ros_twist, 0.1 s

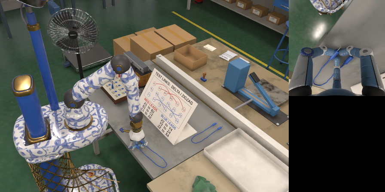R 363 -137 2, 1 -1 -100, 89 45 0, 13, tips 0 -15 132, 12 8 132, -12 7 132. Base. Camera 55 -1206 1359, 24 72 -65, 95 -30 1

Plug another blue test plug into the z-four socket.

twist: {linear: {x: 0.000, y: 0.000, z: 0.024}, angular: {x: 0.00, y: 0.00, z: 0.00}}
gripper: {position: 0.000}
thumb: {thumb_x: 0.000, thumb_y: 0.000, thumb_z: 0.000}
index: {index_x: 0.000, index_y: 0.000, index_z: 0.000}
middle: {middle_x: 0.000, middle_y: 0.000, middle_z: 0.000}
cmd_vel: {linear: {x: 0.000, y: 0.000}, angular: {z: 0.00}}
